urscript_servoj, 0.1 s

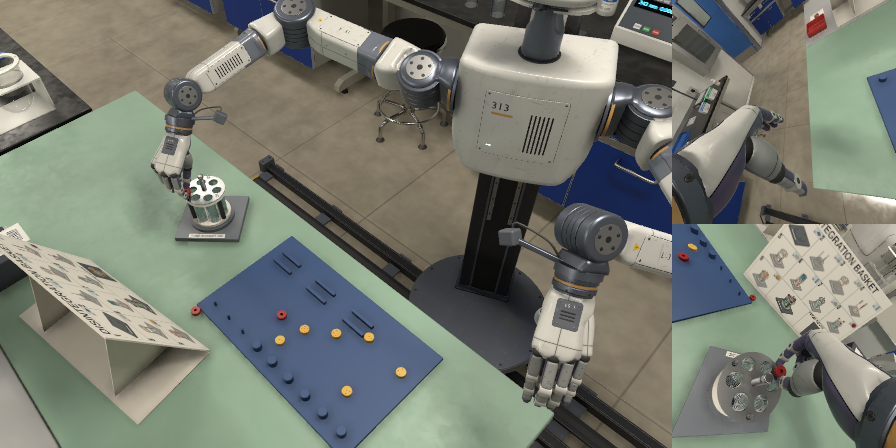R joints 61 109 -75 81 123 -47 -38, 367 -702 126, 0 0 -100, 100 -1 0, 2, tips 7 35 124, 22 60 126, 7 45 69, -10 42 62, -21 40 56. L joints 80 30 -60 100 51 -98 56, 609 112 230, 0 0 -100, -100 0 0, 96, tips 15 12 123, 21 -106 124, 4 -106 125, -13 -107 122, -28 -104 102. Torso joints 630. Base. Camera 1084 14 1008, -61 -28 -74, -37 93 -6
servoj([1.0688, 1.9002, -1.3141, 1.4168, 2.1463, -0.8232, -0.6570]) # right
rq_move(249) # right
set_thumb([0.007, 0.035, 0.124]) # right
set_index([0.022, 0.060, 0.126]) # right
set_middle([0.007, 0.045, 0.069]) # right
set_ring([-0.010, 0.042, 0.062]) # right
set_little([-0.021, 0.040, 0.056]) # right
servoj([1.3918, 0.5315, -1.0428, 1.7460, 0.8960, -1.7026, 0.9778]) # left
rq_move(0) # left
set_thumb([0.015, 0.012, 0.123]) # left
set_index([0.021, -0.106, 0.124]) # left
set_middle([0.004, -0.106, 0.125]) # left
set_ring([-0.013, -0.107, 0.122]) # left
set_little([-0.028, -0.104, 0.102]) # left
set_torso([0.630])
set_base([0.000, 0.000, 0.0000])

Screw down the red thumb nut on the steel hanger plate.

servoj([1.0686, 1.9016, -1.3141, 1.4182, 2.1450, -0.8228, -0.6559]) # right
rq_move(254) # right
set_thumb([0.018, 0.047, 0.120]) # right
set_index([0.018, 0.049, 0.122]) # right
set_middle([0.006, 0.045, 0.069]) # right
set_little([-0.022, 0.041, 0.056]) # right
servoj([1.3918, 0.5321, -1.0425, 1.7470, 0.8962, -1.7028, 0.9780]) # left
set_base([0.000, 0.000, -0.0005])
